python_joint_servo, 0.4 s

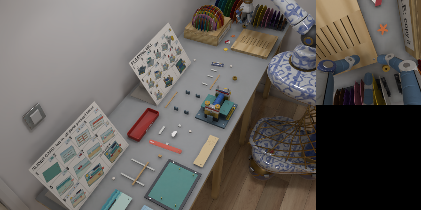R joints 10 53 -40 82 36 59 -7, 507 -304 106, -1 0 -100, 64 -77 -1, 40, tips 0 -28 146, 24 14 147, -24 14 147. Torso joints 580. Base. Camera -49 1470 1290, 42 -54 -73, -84 -53 -9
arm.servo_j([0.168, 0.919, -0.693, 1.436, 0.626, 1.026, -0.122])
arm.gripper.move(0.040)
arm.move_thumb(0.000, -0.028, 0.146)
arm.move_index(0.024, 0.014, 0.147)
arm.move_middle(-0.024, 0.014, 0.147)
torso.move(0.580)
base.move(0.000, 0.000, 0.000)

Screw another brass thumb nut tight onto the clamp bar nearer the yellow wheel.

arm.servo_j([0.418, 1.115, -0.543, 1.046, 0.543, 1.112, -0.572])
